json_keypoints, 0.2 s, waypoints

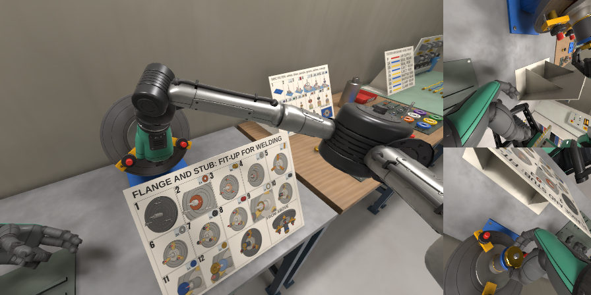R 524 83 253, 85 32 -43, -44 -3 -90, 42, tips 14 20 124, 24 77 125, 6 76 125, -9 40 60, -21 39 54. L 324 276 163, -48 -88 7, -46 31 83, 75, tips 15 -2 124, 23 -92 126, 6 -91 125, -10 -40 66, -22 -39 60. Base. Head -10 36. Camera 104 -14 543, 77 -14 -62, -17 -99 1
{"right": {"points": [422.3, 44.2, 304.0, 537.3, 83.7, 280.3, 510.2, 81.6, 225.1], "thumb": [13.5, 19.9, 124.0], "index": [24.1, 76.7, 125.2], "middle": [6.2, 76.2, 125.2], "ring": [-9.4, 40.4, 59.7], "little": [-20.8, 39.5, 54.2]}, "left": {"points": [381.1, 381.2, 155.5, 302.1, 290.8, 202.7, 345.4, 261.4, 124.0], "thumb": [15.1, -1.9, 124.4], "index": [23.4, -91.6, 125.8], "middle": [6.4, -91.5, 125.2], "ring": [-10.0, -39.9, 65.9], "little": [-21.7, -38.7, 59.8]}, "base": [0.0, 0.0, 0.000], "head": [-0.168, 0.629]}

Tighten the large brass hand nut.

{"right": {"points": [422.8, 41.5, 301.7, 536.6, 71.7, 268.7, 512.0, 90.0, 233.6], "thumb": [17.2, 43.8, 118.2], "index": [22.6, 64.0, 123.1], "middle": [6.1, 63.3, 121.8], "ring": [-10.0, 40.5, 58.4], "little": [-20.7, 40.1, 52.3]}, "left": {"points": [381.1, 380.9, 155.6, 302.0, 290.5, 202.9, 345.4, 261.0, 123.9], "thumb": [15.2, -2.5, 124.3], "index": [23.4, -91.5, 125.8], "middle": [6.4, -91.6, 125.2], "ring": [-10.0, -40.0, 66.1], "little": [-21.3, -39.2, 59.5]}, "base": [0.1, -0.1, 0.000]}
